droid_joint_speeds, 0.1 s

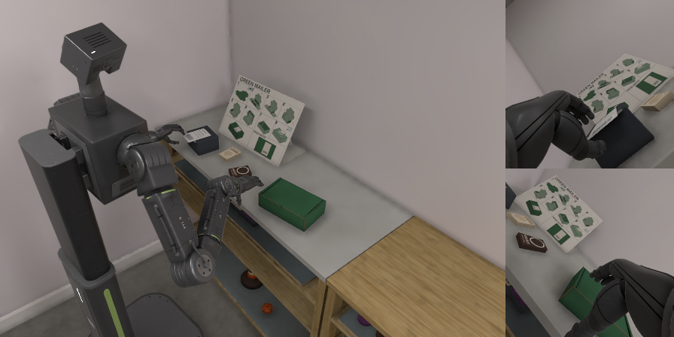R joints -15 41 -11 136 5 -55 36, 429 -221 121, 35 4 -93, 93 10 35, 81, tips 12 -11 103, 18 88 105, 3 89 106, -10 90 102, -24 88 86. L joints 1 61 -39 100 -93 -29 148, 515 305 87, 75 -18 -64, -62 15 -77, 36, tips 13 -16 104, 18 -64 105, 3 -64 105, -10 -64 102, -23 -66 92. Torso joints 833. Base. Camera -355 -1020 1053, 57 57 -59, 70 -71 0

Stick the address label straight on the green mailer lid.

[-0.01, 0.00, 0.00, 0.01, -0.01, 0.00, 0.00, 0.00, 0.000, 0.000, 0.000, 0.000, 0.000, 0.000, 0.000, 0.000, 0.000, 0.000, 0.000, 0.000, 0.000, 0.000, 0.000, 0.21, -0.15, -0.03, -0.18, -0.06, 0.15, 0.03, 0.56, 0.000, 0.000, 0.000, 0.000, 0.000, 0.000, 0.000, 0.000, 0.000, 0.000, 0.000, 0.000, 0.000, 0.000, 0.000, 0.000, 0.000, 0.000, 0.00]
